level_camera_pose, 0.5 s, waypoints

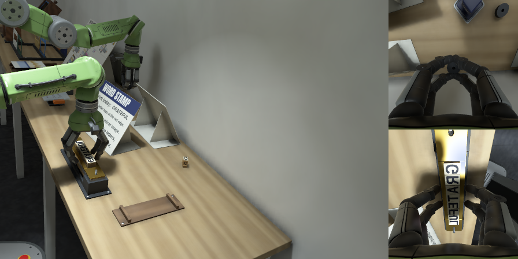R -234 541 846, 0 100 0, -83 0 -56, 46, tips 18 -31 147, 18 31 146, -18 31 146, -18 -31 147. L -201 491 1367, 1 100 1, -47 0 88, 0, tips 19 4 146, 18 -7 147, -18 -2 144, -18 4 145. Base. Camera 600, 8 43 90, 98 -18 0
R442635461500600500417500444046t500500500i500500500m500500500r500500500 L450623592501600501453500588000t500500500i500500500m500500500r500500500 B500500500

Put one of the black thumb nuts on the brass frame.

R446628455500600500417500445054t500497500i500504500m500503500r500497500 L451599570500600500468500595000t499489494i500519491m500511494r500487493
